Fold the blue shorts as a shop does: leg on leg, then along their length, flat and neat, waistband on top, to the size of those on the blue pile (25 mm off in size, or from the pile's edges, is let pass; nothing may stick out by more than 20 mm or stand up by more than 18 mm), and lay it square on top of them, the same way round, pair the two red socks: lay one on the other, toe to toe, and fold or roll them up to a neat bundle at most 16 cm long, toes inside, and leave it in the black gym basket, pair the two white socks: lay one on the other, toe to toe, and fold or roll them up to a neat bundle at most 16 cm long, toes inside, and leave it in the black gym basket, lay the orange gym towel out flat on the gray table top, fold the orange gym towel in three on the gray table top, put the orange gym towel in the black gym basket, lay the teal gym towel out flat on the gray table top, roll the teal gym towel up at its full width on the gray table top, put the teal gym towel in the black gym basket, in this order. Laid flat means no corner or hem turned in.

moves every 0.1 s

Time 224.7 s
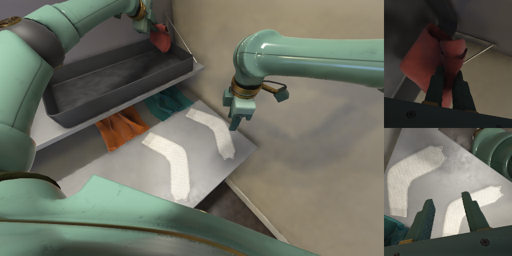C555 R531592314501600500490500400041e593527279 L459562428527563573522422559013e418535321 E517554

L500503503501500500500
L500503503
L501503503501500500500
L500503503
L500503503501500500500
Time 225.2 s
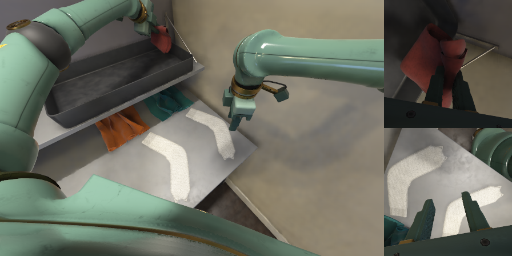C555 R531592314501600500490500400041e593527279 L459565430527562573522422558013e420536322 E517554

L500504503
L500504503502500499500
L500504502
L500504502
L500504502
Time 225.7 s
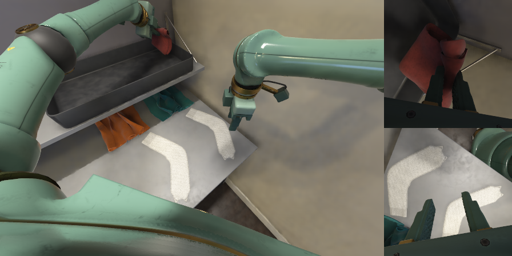C555 R531592314501600500490500400041e593527279 L460567432528561574521421557013e422538322 E517554

L500504502501500500500
L500504502
L500504501
L501504500501501499500
L500504500
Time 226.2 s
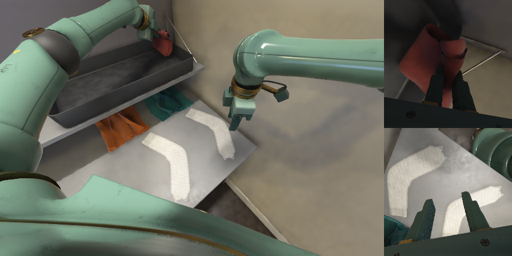C555 R531592314501600500490500400041e593527279 L460570433528560575521420556013e423540322 E517554

L499504501502500500500
L500505501
L500505499
L500505498500500500500
L500505499
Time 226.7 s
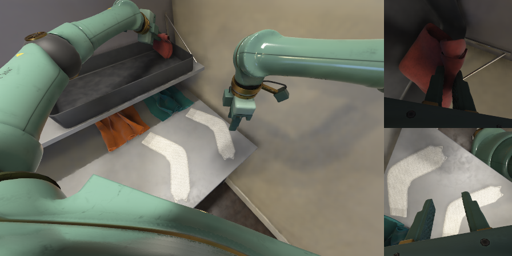C555 R531592314501600500490500400041e593527279 L459573433528559575521420556013e422541322 E517554

L500505499e499498500
L500504499500500500500e499498500
L499504498
L499505497
L498504497499500500500
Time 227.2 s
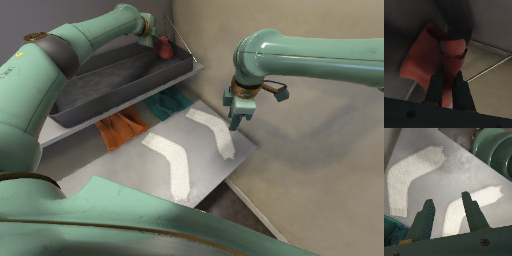C555 R531592314501600500490500400041e593527279 L459576432528560575521420556013e421541322 E517554

L499504496
L500504496
L499504497500501501500
L499504497
L499504497500500500500
